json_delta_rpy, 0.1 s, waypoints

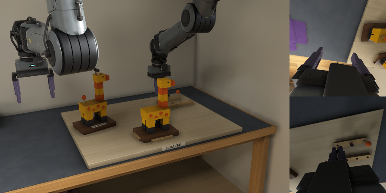R 521 -250 75, -1 0 -100, 0 -100 0, 10. L 321 300 201, 0 0 -100, 0 -100 0, 94. Base. Camera -707 356 522, 87 -38 -33, -40 -91 -2

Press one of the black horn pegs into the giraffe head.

{"right": {"position": {"x": -12.9, "y": -3.3, "z": 25.0}, "rotation": {"roll": 0.0, "pitch": 0.1, "yaw": 0.1}, "grip": 0.00}, "left": {"position": {"x": 0.1, "y": 0.1, "z": 0.0}}, "base": {"forward": 0.1, "left": 0.6, "turn_left": 0.0}}
